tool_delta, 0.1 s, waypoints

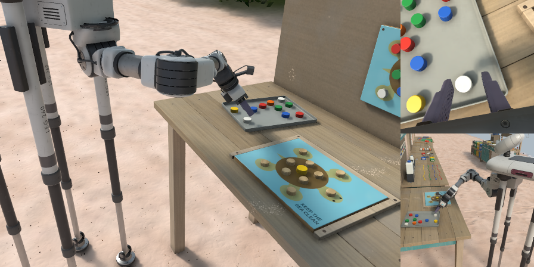R 186 508 1099, 57 81 15, 25 0 -97, 42. Base. Camera 570, 1 49 87, 100 -3 0

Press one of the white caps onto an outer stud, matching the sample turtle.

R494489506500500500500 B500500500
